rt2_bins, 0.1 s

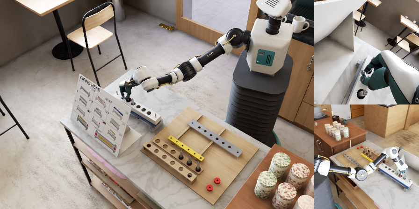R 498 -683 936, 21 -6 -98, -28 -96 0, 1, tips 16 35 124, 16 57 125, 7 45 62, -10 43 56, -22 41 51. Base. Camera 1520 45 2160, -61 -32 -73, -40 91 -6

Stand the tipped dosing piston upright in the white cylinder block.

0 125 129 130 128 128 128 255 128 128 128 128 128 128 128 128 128 128 128 128 128 128 128 128 128 128
